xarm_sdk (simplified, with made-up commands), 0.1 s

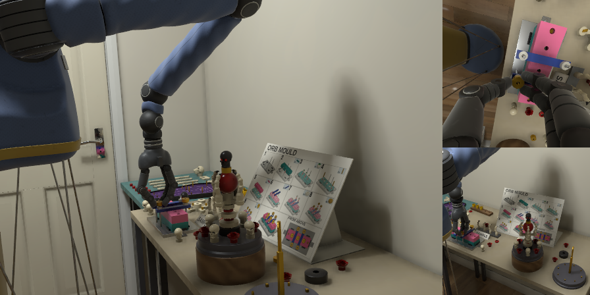R 418 54 105, 2 1 -100, 99 16 2, 15, tips 0 -19 176, 15 19 178, -15 18 177. Base. Camera 53 -1442 505, 37 92 -15, 92 -38 -5
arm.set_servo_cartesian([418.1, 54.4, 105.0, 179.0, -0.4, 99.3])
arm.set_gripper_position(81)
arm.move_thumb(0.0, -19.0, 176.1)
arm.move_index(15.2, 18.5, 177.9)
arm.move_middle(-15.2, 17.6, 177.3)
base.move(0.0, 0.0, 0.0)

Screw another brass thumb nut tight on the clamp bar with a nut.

arm.set_servo_cartesian([418.3, 55.6, 104.8, 179.2, -0.2, 79.3])
arm.set_gripper_position(2)
arm.move_thumb(0.0, -12.6, 174.1)
arm.move_index(15.2, 13.0, 175.9)
arm.move_middle(-15.2, 13.4, 176.4)
